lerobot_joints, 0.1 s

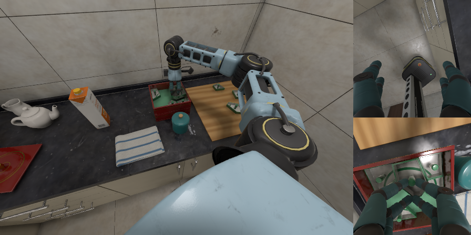R joints 86 62 -83 83 -92 94 57, 517 -379 880, -1 0 -100, -81 59 1, 9, tips 19 -13 131, 19 12 131, -19 6 129, -19 -6 129. L joints 115 109 -96 133 -84 108 -23, 289 406 940, 0 0 -100, 67 -74 0, 112, tips 19 66 131, 19 -66 131, -19 -66 131, -19 66 131. Torso joints 605. Base. Head -40 52. Camera 110 -49 1299, 47 -40 -78, -64 -77 0
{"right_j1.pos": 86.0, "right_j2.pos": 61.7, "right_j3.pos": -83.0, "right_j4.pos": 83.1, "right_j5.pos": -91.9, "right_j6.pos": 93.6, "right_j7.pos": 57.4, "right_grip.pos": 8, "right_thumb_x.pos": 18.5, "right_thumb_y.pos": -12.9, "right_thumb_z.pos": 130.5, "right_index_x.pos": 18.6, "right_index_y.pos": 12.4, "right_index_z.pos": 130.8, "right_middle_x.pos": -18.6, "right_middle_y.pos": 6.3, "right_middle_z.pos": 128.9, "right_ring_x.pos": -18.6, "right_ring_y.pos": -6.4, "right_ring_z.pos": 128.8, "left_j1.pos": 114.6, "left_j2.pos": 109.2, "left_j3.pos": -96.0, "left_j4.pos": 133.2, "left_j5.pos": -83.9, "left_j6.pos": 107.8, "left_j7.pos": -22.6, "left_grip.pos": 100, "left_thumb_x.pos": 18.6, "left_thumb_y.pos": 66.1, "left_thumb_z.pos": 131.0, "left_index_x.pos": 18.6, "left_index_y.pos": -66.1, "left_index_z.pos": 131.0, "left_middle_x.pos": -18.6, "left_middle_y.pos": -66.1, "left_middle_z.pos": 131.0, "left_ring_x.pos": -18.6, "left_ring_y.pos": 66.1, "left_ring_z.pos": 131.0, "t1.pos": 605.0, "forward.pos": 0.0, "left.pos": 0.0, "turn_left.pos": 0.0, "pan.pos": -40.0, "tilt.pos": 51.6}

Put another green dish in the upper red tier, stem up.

{"right_j1.pos": 85.5, "right_j2.pos": 61.8, "right_j3.pos": -83.2, "right_j4.pos": 83.3, "right_j5.pos": -92.0, "right_j6.pos": 92.9, "right_j7.pos": 57.5, "right_grip.pos": 0, "right_thumb_x.pos": 18.5, "right_thumb_y.pos": -7.1, "right_thumb_z.pos": 128.5, "right_index_x.pos": 18.6, "right_index_y.pos": 4.0, "right_index_z.pos": 127.4, "right_middle_x.pos": -18.6, "right_middle_y.pos": 2.0, "right_middle_z.pos": 126.9, "right_ring_x.pos": -18.6, "right_ring_y.pos": -2.1, "right_ring_z.pos": 126.7, "left_j1.pos": 114.6, "left_j2.pos": 109.2, "left_j3.pos": -96.0, "left_j4.pos": 133.2, "left_j5.pos": -83.9, "left_j6.pos": 107.8, "left_j7.pos": -22.6, "left_grip.pos": 100, "left_thumb_x.pos": 18.6, "left_thumb_y.pos": 66.1, "left_thumb_z.pos": 131.0, "left_index_x.pos": 18.6, "left_index_y.pos": -66.1, "left_index_z.pos": 131.0, "left_middle_x.pos": -18.6, "left_middle_y.pos": -66.1, "left_middle_z.pos": 131.0, "left_ring_x.pos": -18.6, "left_ring_y.pos": 66.1, "left_ring_z.pos": 131.0, "t1.pos": 605.1, "forward.pos": 0.0, "left.pos": -0.1, "turn_left.pos": 0.0, "pan.pos": -40.0, "tilt.pos": 51.6}
